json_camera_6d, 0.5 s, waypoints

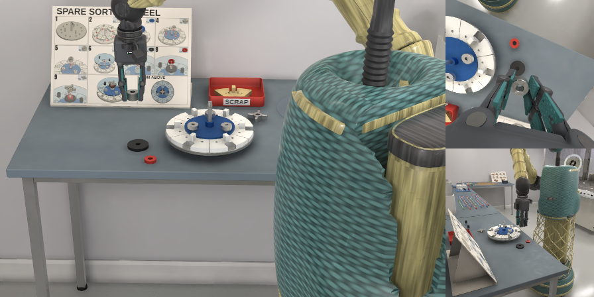R -235 -149 1935, -2 88 48, -100 2 -7, 28. Base. Camera 958, 2 -88 -47
{"arm": {"position": [-0.235, -0.149, 1.935], "rotation": [0.073, 0.477, -0.876, -0.997, 0.022, -0.071], "gripper": 0.028}, "base": [0.000, 0.000, 0.000]}

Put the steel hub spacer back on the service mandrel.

{"arm": {"position": [-0.034, -0.158, 1.982], "rotation": [0.044, 0.477, -0.878, -0.999, 0.015, -0.042], "gripper": 0.000}, "base": [0.000, 0.000, 0.000]}
